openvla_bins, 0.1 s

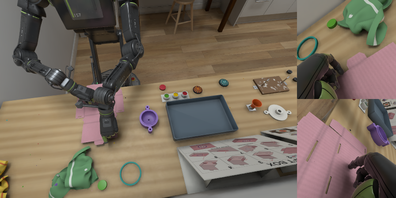R -315 20 845, 1 66 75, 100 1 -2, 71, tips 16 -13 122, 16 103 124, 6 44 74, -10 40 66, -21 39 60. L -204 159 749, -13 38 92, -14 -92 36, 38, tips 15 -12 112, 14 -86 114, 6 -44 74, -10 -40 66, -21 -39 59. Base. Camera 749, 0 -51 -86

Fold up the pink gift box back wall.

128 128 128 128 128 128 149 128 128 128 128 128 128 128 128 128 128 128 128 128 128 128 128 123 124 136 127 130 60 128 128 128 129 129 128 128 128 128 128 128 128 128 128 128 128 128 128
